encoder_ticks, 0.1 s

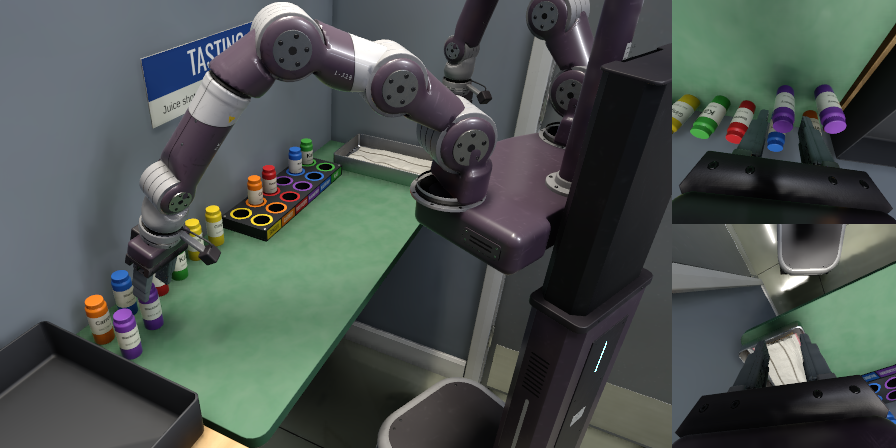R joints -5 34 -12 139 0 19 -5, 361 -162 150, 0 0 -100, -17 98 0, 44. L joints 67 51 5 89 33 24 -71, 307 645 102, 30 15 -94, -43 90 1, 44. Torso joints 751. Base. Camera -466 854 706, 66 -52 -54, -61 -79 2
1994,2440,1910,3631,2050,2259,1986,44,2811,2624,2108,3060,2427,2316,1238,44,751,0,0,2048

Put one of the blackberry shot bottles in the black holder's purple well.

1994,2440,1910,3631,2050,2259,1986,44,2808,2642,2115,3046,2441,2305,1224,44,751,0,0,2048
